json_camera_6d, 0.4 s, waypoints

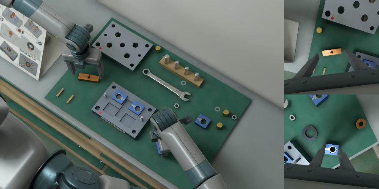R 74 188 1680, 2 41 91, 22 89 -40, 45. L -209 -82 1782, 2 40 92, 99 15 -9, 98. Base. Camera 1658, -3 -40 -92
{"right": {"position": [0.074, 0.188, 1.680], "rotation": [0.976, -0.206, 0.068, 0.216, 0.891, -0.400], "gripper": 0.045}, "left": {"position": [-0.209, -0.082, 1.782], "rotation": [0.170, -0.904, 0.393, 0.985, 0.147, -0.089], "gripper": 0.098}, "base": [0.000, 0.000, 0.000]}

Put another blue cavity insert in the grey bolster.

{"right": {"position": [0.047, 0.132, 1.604], "rotation": [0.903, -0.402, 0.153, 0.430, 0.823, -0.371], "gripper": 0.035}, "left": {"position": [-0.209, -0.082, 1.781], "rotation": [0.170, -0.904, 0.393, 0.985, 0.147, -0.089], "gripper": 0.098}, "base": [0.000, 0.000, 0.000]}
